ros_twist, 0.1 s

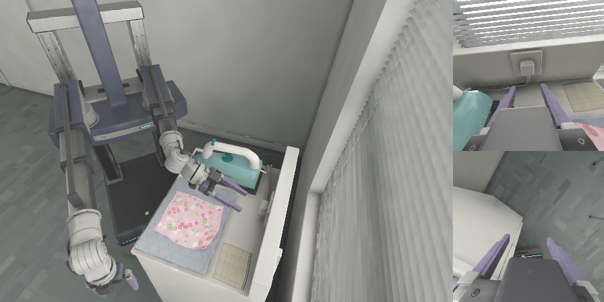R 752 -164 737, 0 0 -100, -25 -97 0, 80. L 710 256 867, 64 62 -45, 70 -71 0, 52. Camera 1097 3 1546, -63 32 -70, 44 90 1

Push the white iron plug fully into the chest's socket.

finished: true
